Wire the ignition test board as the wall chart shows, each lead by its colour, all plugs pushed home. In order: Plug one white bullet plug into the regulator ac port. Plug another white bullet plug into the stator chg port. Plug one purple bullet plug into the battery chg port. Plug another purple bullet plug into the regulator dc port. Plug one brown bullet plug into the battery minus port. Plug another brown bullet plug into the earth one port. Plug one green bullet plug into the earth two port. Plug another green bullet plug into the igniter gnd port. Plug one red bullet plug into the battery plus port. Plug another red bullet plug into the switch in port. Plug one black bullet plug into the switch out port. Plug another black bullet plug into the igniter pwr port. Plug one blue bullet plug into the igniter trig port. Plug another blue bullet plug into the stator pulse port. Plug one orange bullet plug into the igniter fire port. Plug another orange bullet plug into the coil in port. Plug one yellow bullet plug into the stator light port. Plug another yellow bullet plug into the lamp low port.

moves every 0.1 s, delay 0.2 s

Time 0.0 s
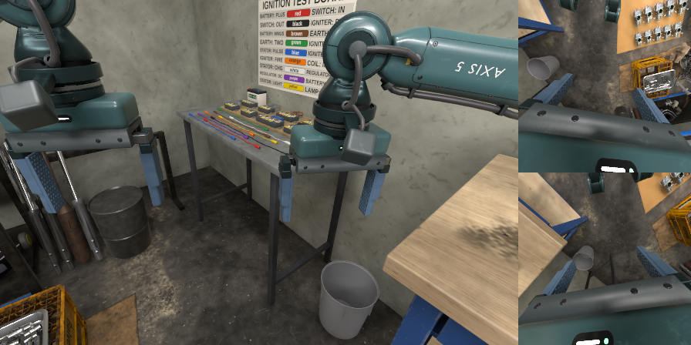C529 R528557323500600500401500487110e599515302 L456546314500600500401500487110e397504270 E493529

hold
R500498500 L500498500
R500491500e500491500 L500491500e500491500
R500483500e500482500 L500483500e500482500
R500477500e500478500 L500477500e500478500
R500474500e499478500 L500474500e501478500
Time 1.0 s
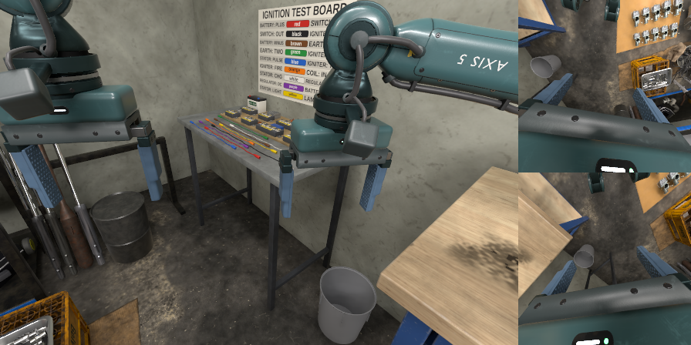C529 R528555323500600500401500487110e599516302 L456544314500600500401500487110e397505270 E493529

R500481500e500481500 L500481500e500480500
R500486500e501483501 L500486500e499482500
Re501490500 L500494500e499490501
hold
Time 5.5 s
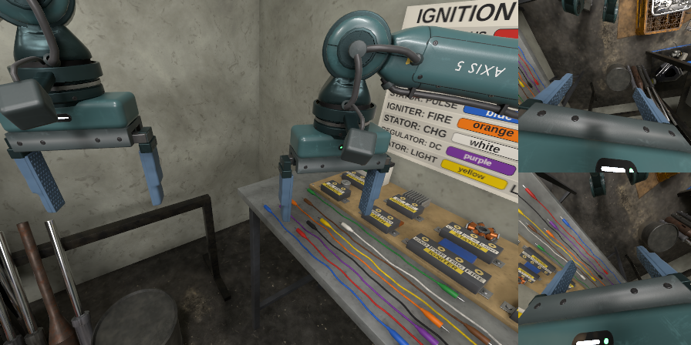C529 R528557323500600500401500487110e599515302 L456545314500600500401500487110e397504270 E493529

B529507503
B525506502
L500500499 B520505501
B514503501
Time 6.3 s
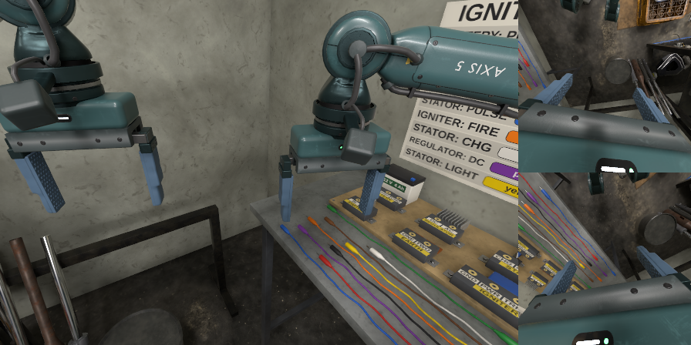C529 R528557323500600500401500487110e599515302 L456546314500600500401500487110e397504270 E493529

B506504481
B510505472
B513507464
B516509457
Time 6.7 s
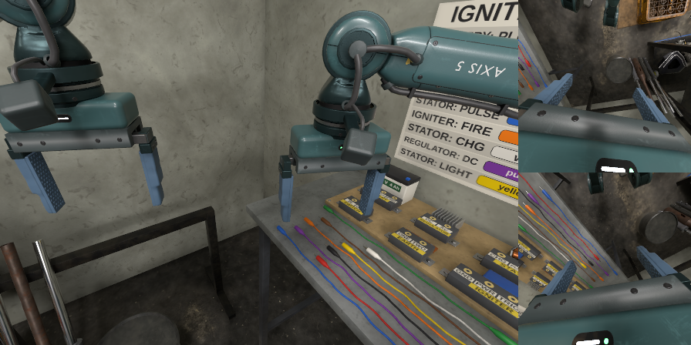C529 R528557323500600500401500487110e599515302 L456545314500600500401500487110e397504270 E493529

B518510450
B521510444
B523511438
B524513432
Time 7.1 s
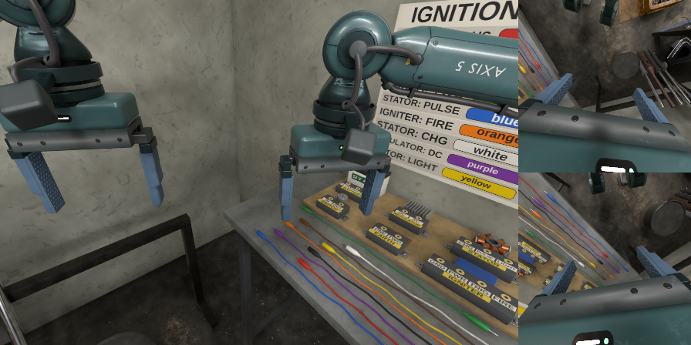C529 R528557323500600500401500487110e599515302 L456545314500600500401500487110e397504270 E493529

B525513428
B527514424
B528514422
B529514420
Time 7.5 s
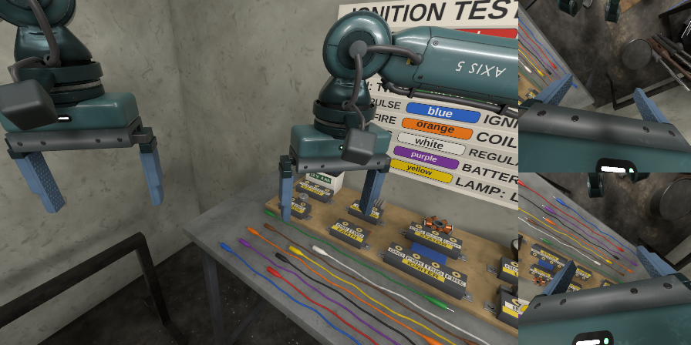C529 R528557323500600500401500487110e599515302 L456545314500600500401500487110e397504270 E493529

B530514420
B530515419
B529515419
B528514422
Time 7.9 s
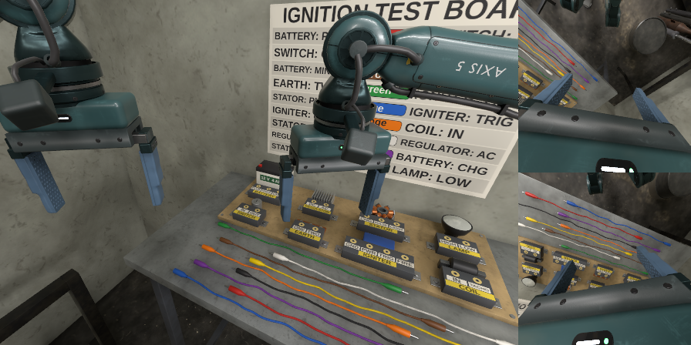C529 R528557323500600500401500487110e599515302 L456545314500600500401500487110e397504270 E493529

B527513425
B526513428
B524512433
B522511439
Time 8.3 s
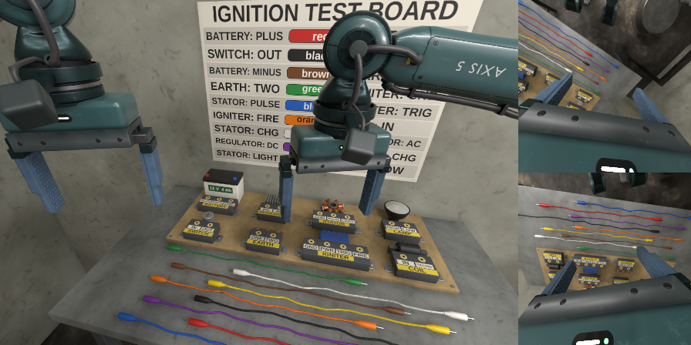C529 R528557323500600500401500487110e599515302 L456545314500600500401500487110e397504270 E493529

B519510445
B517510451
B515509458
B512507466
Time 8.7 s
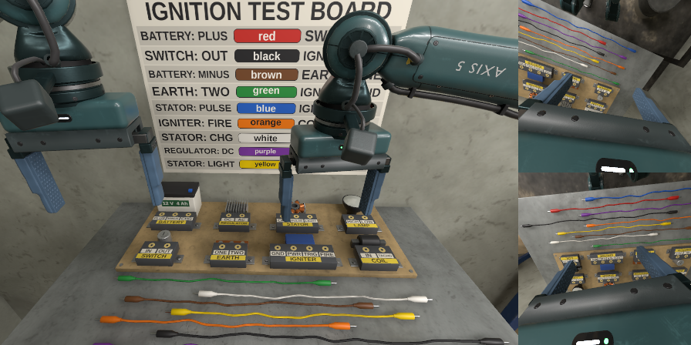C529 R528557323500600500401500487110e600515301 L456546314500600500401500487110e397504273 E493529

B509505474
B506503482
B503501491
hold
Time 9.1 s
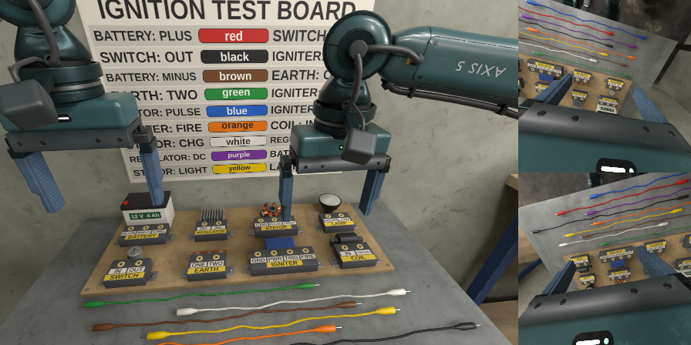C529 R528557323500600500401500487110e599515302 L456546314500600500401500487110e397504270 E493529

hold
hold
hold
hold
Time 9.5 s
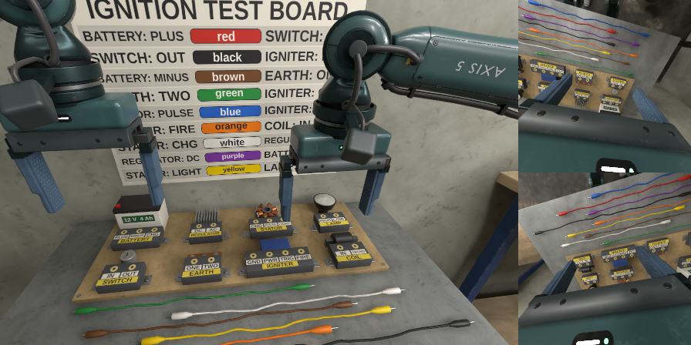C529 R528557323500600500401500487110e599515302 L456545314500600500401500487110e397504270 E493529

E504507
E515524
E526541
E529544
E520531
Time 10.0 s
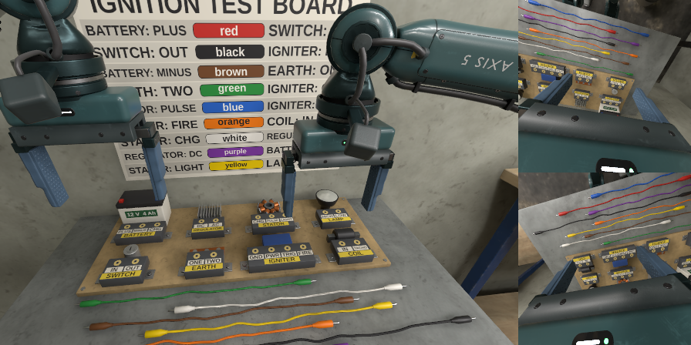C531 R530556323500600500401500489110e601515300 L458545315500600500401500489110e398503273 E494531

hold
hold
hold
hold
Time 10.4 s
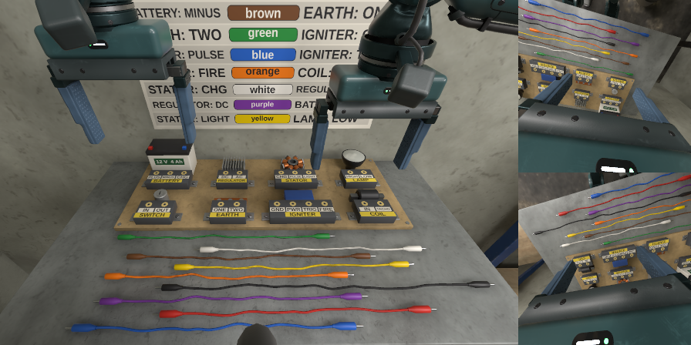C540 R539553321500600500400500499110e607512292 L467542321500600500400500499110e402500284 E500540

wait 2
R504502501501503499460 L501503501501497501460
R509505501503508497460 L501506501503493503460
R514507502505512495460 L502509502505488505460
R517509503506515494460 L503511503506485506460
